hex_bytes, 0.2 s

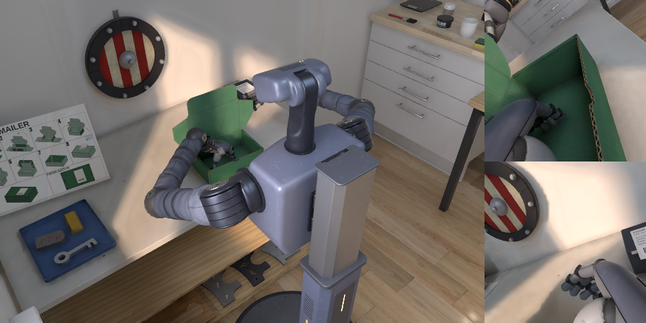R -14 1005 1581, -78 41 -47, -52 0 85, 58, tips 15 13 125, 21 85 126, 4 87 125, -13 89 121, -28 91 109. L -111 1127 1351, 1 100 2, -65 3 -76, 96, tips 15 10 123, 21 -104 125, 4 -104 125, -12 -104 122, -28 -103 103. Base. Camera 1143, -2 64 77, 100 3 0

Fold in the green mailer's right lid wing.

7F969F8A58008008006628008068028007FC8008007FC8018007D58008007D3802800800800800800800000800800800800800800800800800800800800800800800800800800
